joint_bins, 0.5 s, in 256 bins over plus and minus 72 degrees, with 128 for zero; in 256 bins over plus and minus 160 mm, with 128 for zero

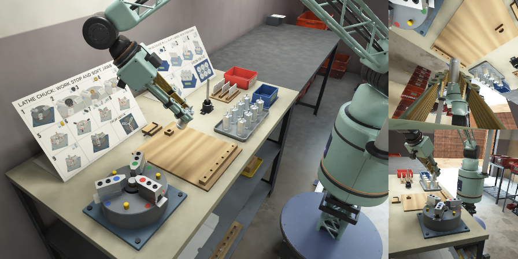R joints -43 49 73 5 98 8, 544 516 222, -53 -37 -76, 56 -83 1, 33. Torso joints 92. Base. Camera 94 1133 701, 45 -67 -58, -83 -56 1

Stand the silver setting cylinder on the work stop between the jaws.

132 152 87 170 154 174 30 128 128 128 128
